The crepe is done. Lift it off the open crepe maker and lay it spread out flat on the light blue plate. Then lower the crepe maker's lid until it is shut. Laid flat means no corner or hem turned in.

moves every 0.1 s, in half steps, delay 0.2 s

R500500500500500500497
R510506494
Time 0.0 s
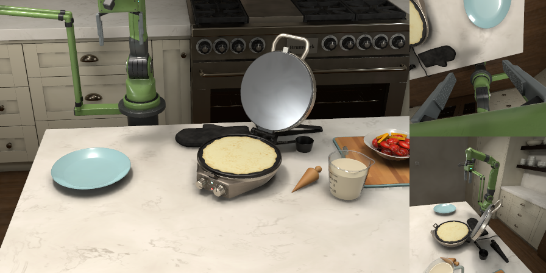C528 R434632638500600500400500492104

R523518483500500500492
R540532470
R557542460500502500494
R568548454
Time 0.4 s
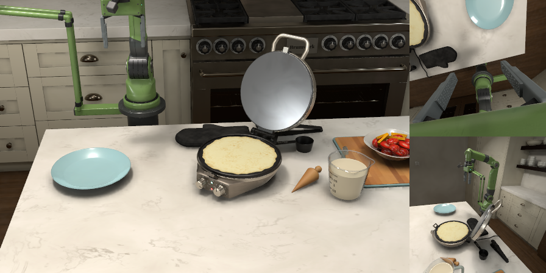C528 R439635634500600500400500492096

R571552453500502500494
R572554449
R572554449499502498494
R574552449
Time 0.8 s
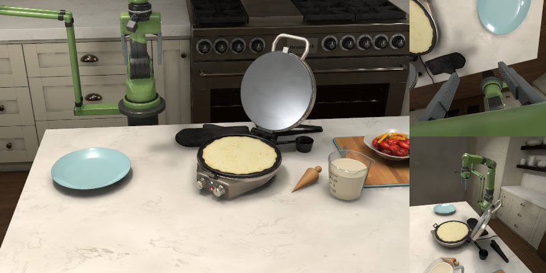C528 R454647624499600501400499494085

R574552448498502500494
R572552447
R572554449499502498494
R572554449
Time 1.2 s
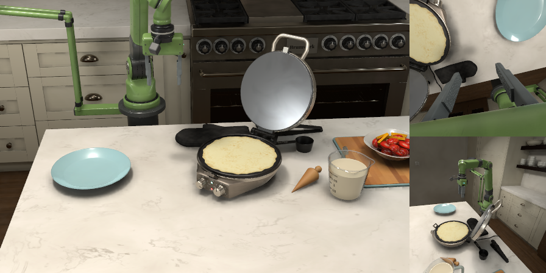C528 R470658613499600500400499495074

R572552447500500500494
R572552447500502500500
R572554449499502498494
R569552451
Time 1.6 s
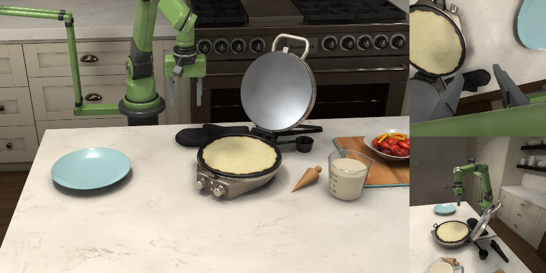C528 R486670602499600501400499496062

R567550450498500500497
R558542456
R545532467500502500500
R527520480
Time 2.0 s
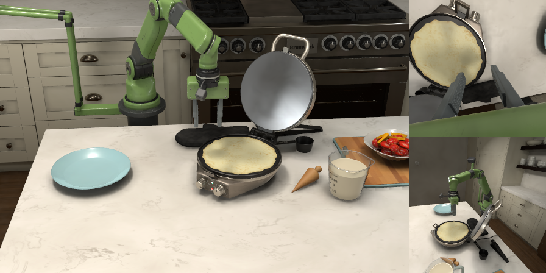C528 R500681592500600500400500497054

R510508492
hold
hold
hold
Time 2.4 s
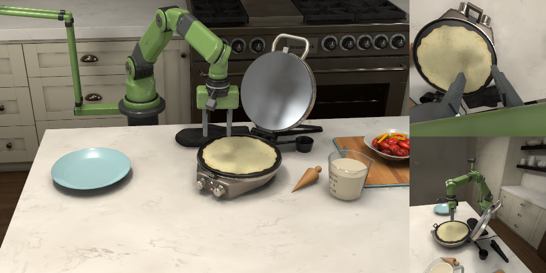C528 R503683589500600500400500498054

R500502498
R500518498
R500536498
R500548498
R500552498
R500546498
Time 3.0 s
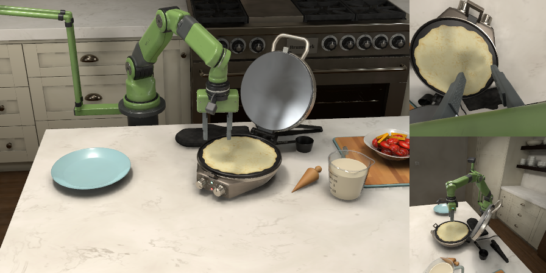C528 R504689589500600500400500498054

R500536498
R500528500
R500518500
R500510500
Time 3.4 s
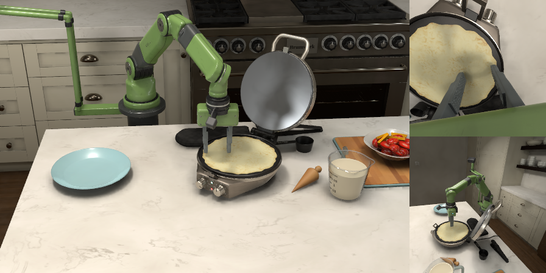C528 R504698588500600500400500498054

hold
R500504502500500500500
hold
hold
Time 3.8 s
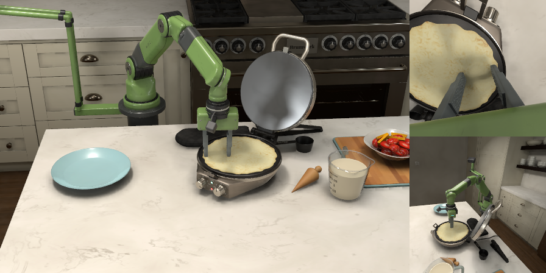C528 R504699588500600500400500497053

R500508500500500500493
R500510500500500500490
R498512500500500500490
hold
R500514502502500500500
R500516502
R500518502
R498516501500500500490
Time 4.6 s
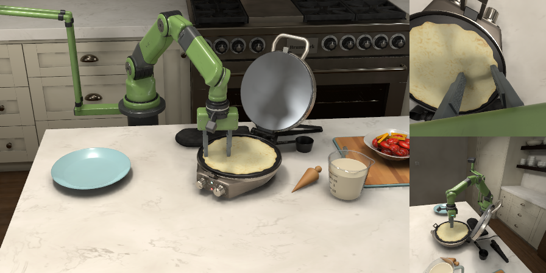C528 R504700588500600500400500498048

R500516502502500500490
R500516502502500500490
R500516502502500500490
R498516501500500500490
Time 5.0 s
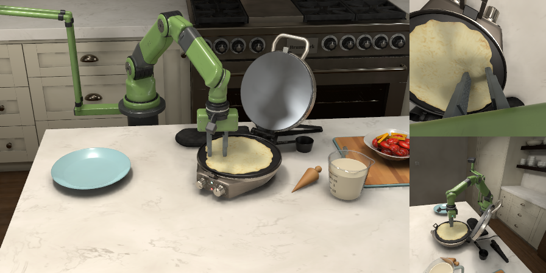C528 R504701588500600500400500498028

R498516501500500500490
R500512502502500500494
R500512502502500500495
hold
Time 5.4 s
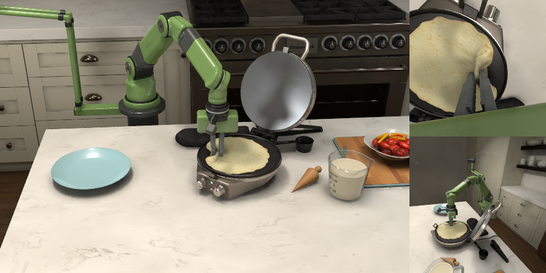C528 R504702588500600499400500498006

hold
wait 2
R506494501500500498500
R514476501501500496500
R525452500499500494500
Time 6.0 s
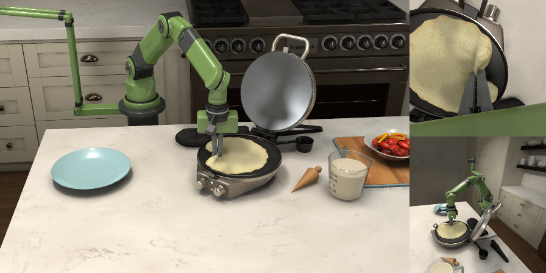C528 R504702588501600500400501498003

R531438499498500489500
R537432500497500487500
R541430501497500485500
R549432501498500483500
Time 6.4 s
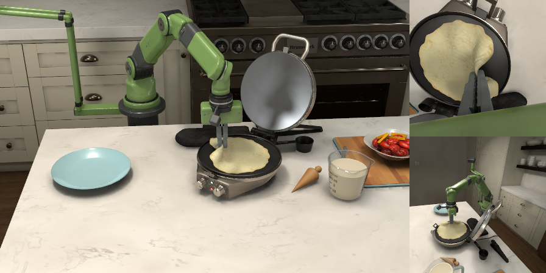C528 R510691588507600499400507498003

R556436499496500481500
R558438499497500479500
R557438501497502477500
R553432502498502475500
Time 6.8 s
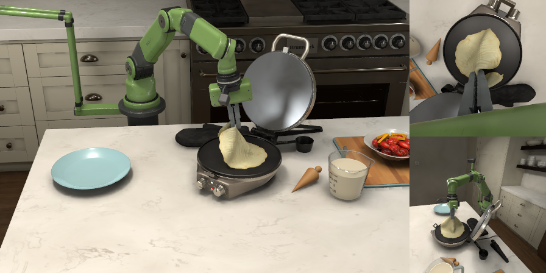C528 R521676588520598497402520497003

R545428500496502472500
R535430498496502474500
R527434498497500479500
R520448501498500483500
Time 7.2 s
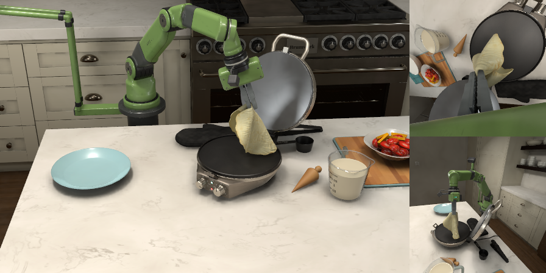C528 R531661589538592494408538498003

R515466499499500487500
R506482499
hold
hold
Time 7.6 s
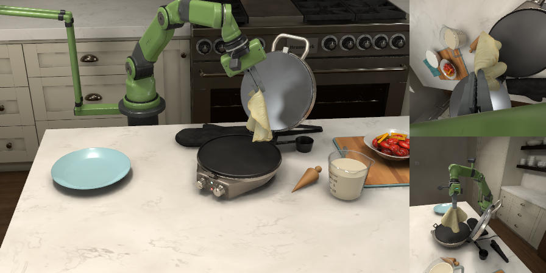C528 R535651589548587493412548497003

hold
hold
hold
hold
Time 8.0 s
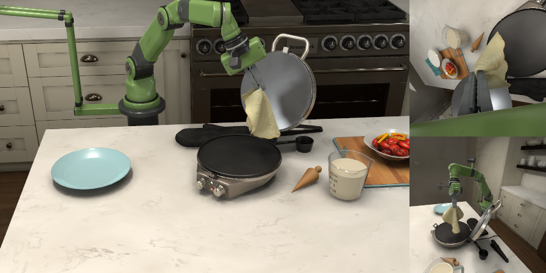C528 R535651589548587493412548497003

hold
hold
hold
hold
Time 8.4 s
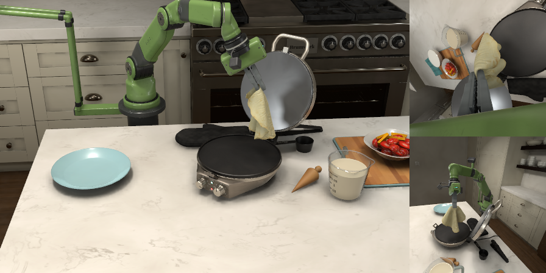C528 R535651589548587493412548497003

hold
hold
hold
hold
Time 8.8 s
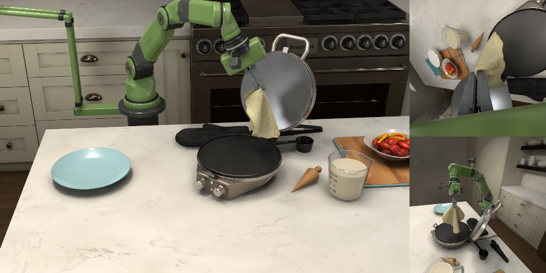C528 R535651589548587493412548497003

hold
hold
hold
hold
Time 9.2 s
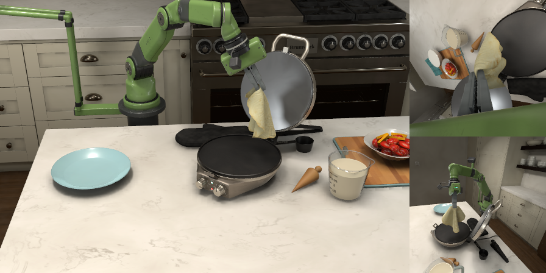C528 R535651589548587493412548497003

hold
hold
hold
hold
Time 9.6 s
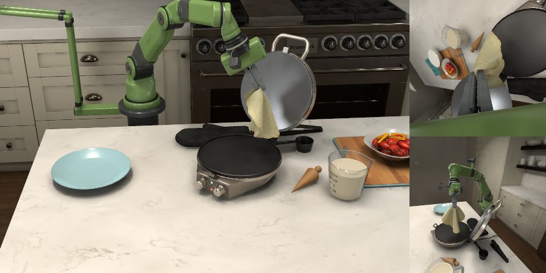C528 R535651589548587493412548497003

hold
hold
hold
hold
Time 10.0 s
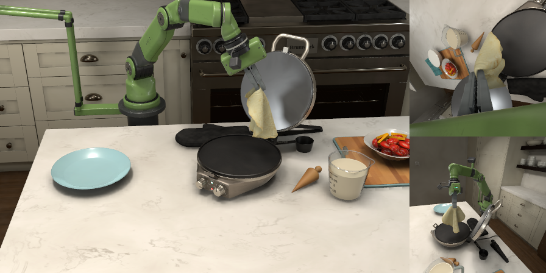C528 R535651589548587493412548497003

hold
hold
hold
hold
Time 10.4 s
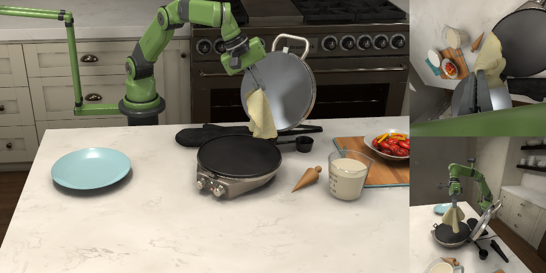C528 R535651589548587493412548497003

hold
hold
hold
hold
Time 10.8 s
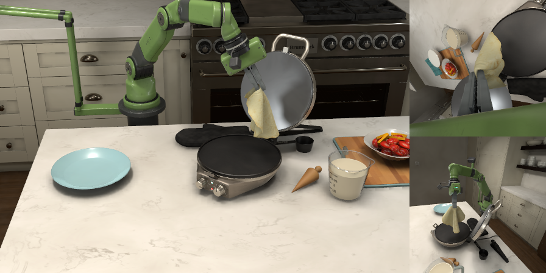C528 R535651589548587493412548497003

hold
hold
hold
hold
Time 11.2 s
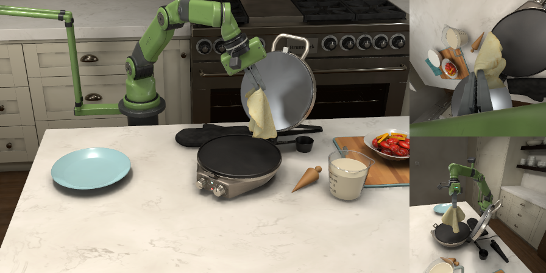C528 R535651589548587493412548497003

hold
hold
hold
hold
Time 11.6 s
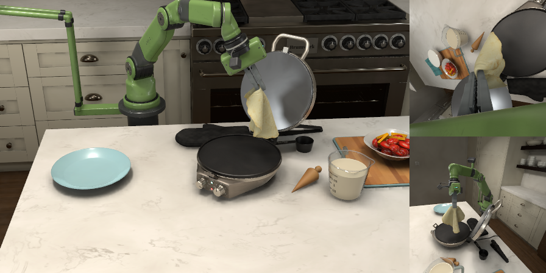C528 R535651589548587493412548497003

hold
hold
hold
hold
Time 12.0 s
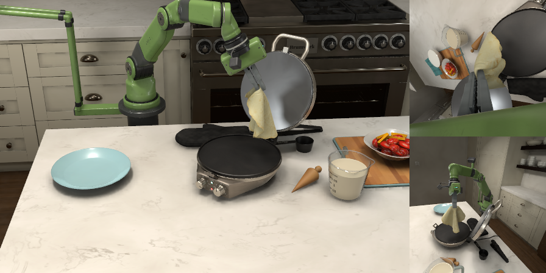C528 R535651589548587493412548497003

hold
hold
hold
hold
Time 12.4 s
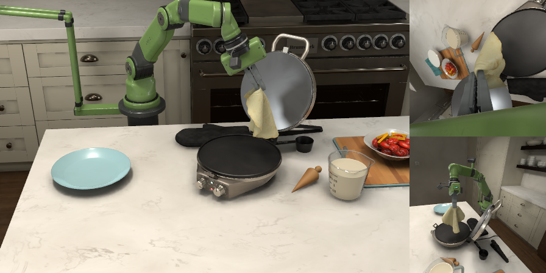C528 R535651589548587493412548497003

hold
hold
hold
hold
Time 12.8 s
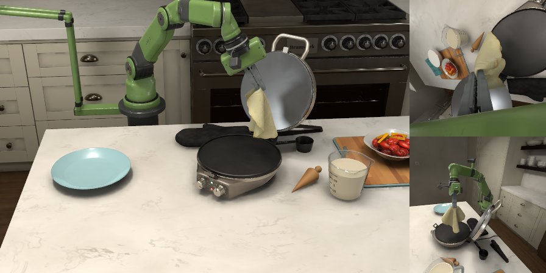C528 R535651589548587493412548497003

hold
hold
hold
hold
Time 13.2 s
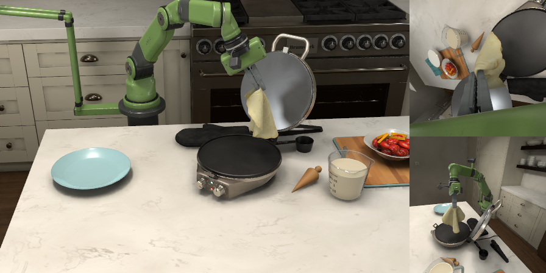C528 R535651589548587493412548497003

hold
hold
hold
hold
hold
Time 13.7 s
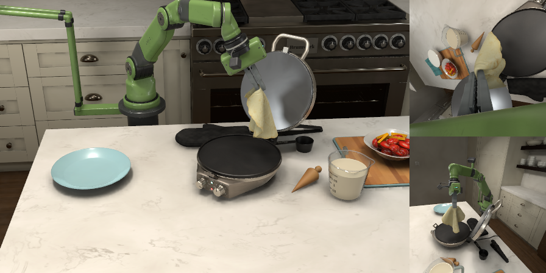C528 R535651589548587493412548497003

R482502500
R459506499501500504500
R437510497502500509500
R422512500502500511500
R410514499502498511500
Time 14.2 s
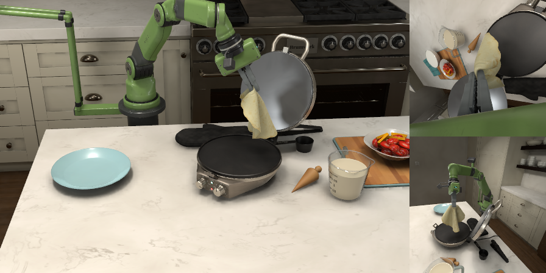C528 R527653588545589494411545498003

R400516499504498511500
R398516499503498513500
R398518499503500515500
R398524499505500515500
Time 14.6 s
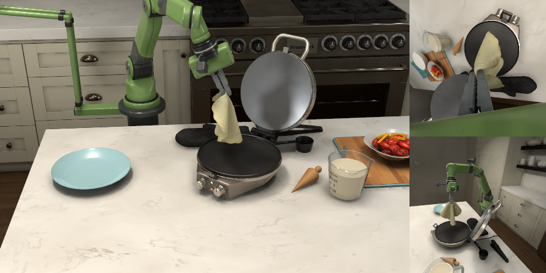C528 R506656588538592495408538497003

R398530499504498517500
R404538498502498519500
R406544496502500519500
R406550498503500521500
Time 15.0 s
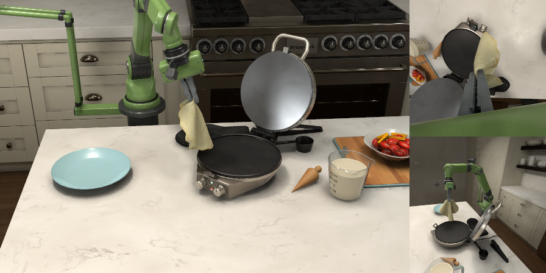C528 R485662588527596498404527497003

R408552499503500521500
R408546497503500515500
R406540496502500511500
R404532498
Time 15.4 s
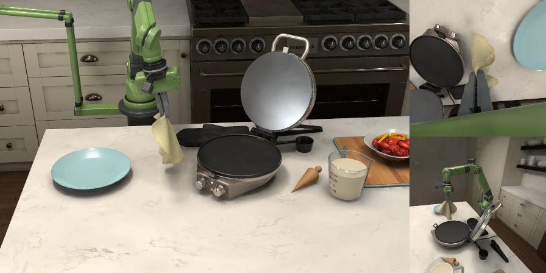C528 R464673587514599500401514498003

R404526498500500500500
R404524498
R408528499
R417534497500500508500
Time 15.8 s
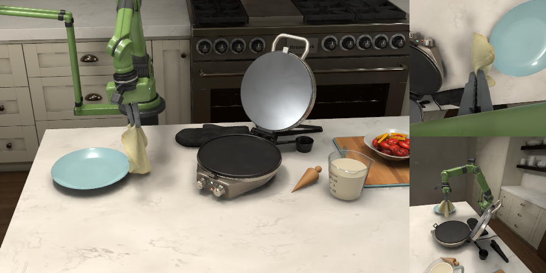C528 R443680587513599500401513498003

R427540497501500515500
R445536497500500516500
R461524499499500512500
R480512499
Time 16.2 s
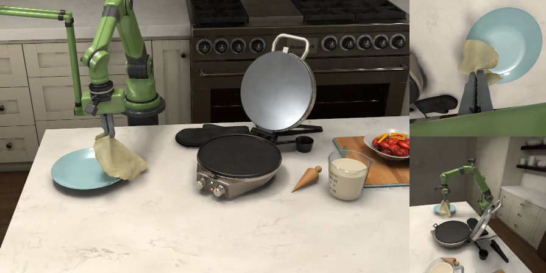C528 R427687587505600500400505498003

hold
R500500500500500502500
hold
hold
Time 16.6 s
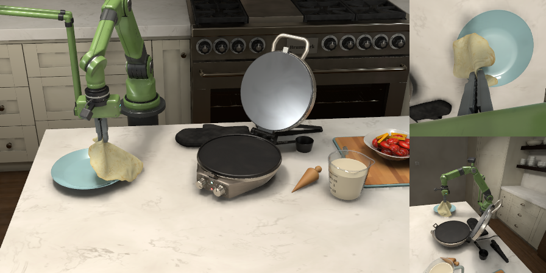C528 R424689586502600500400502498003

hold
hold
hold
hold
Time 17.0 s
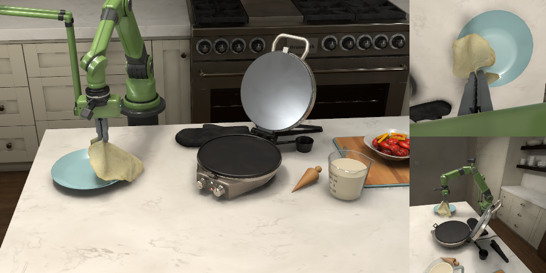C528 R425689587502600500400502498003

hold
hold
hold
hold
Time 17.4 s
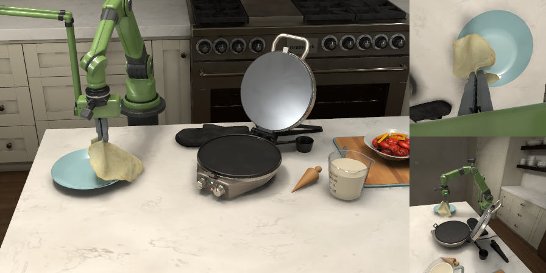C528 R425689587502600500400502498003

hold
hold
hold
hold
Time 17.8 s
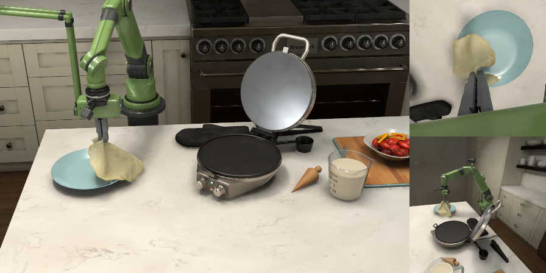C528 R425689587502600500400502498003

hold
R497506495497500497500
R492512492492500492500
R487518487486500489500
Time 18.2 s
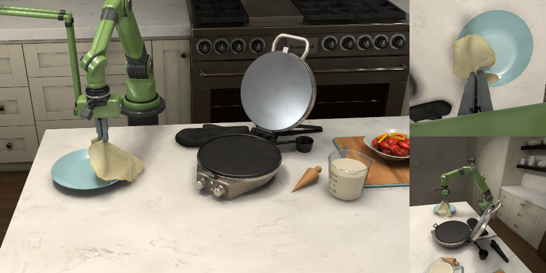C528 R424689586502600499400502498003

R484522482483502486500
R480528479478502480500
R479530477476500478500
R477530474474500478500
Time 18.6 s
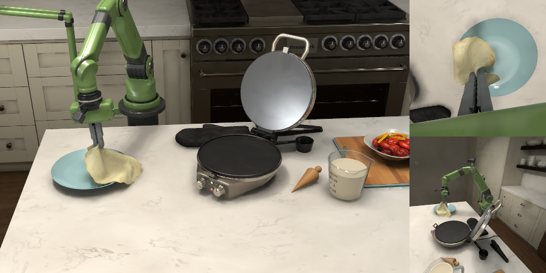C528 R421694582514598486401514497003

R477530476474502478500
R478524478477502482500
R482520481483502486500
R487514487486502489500
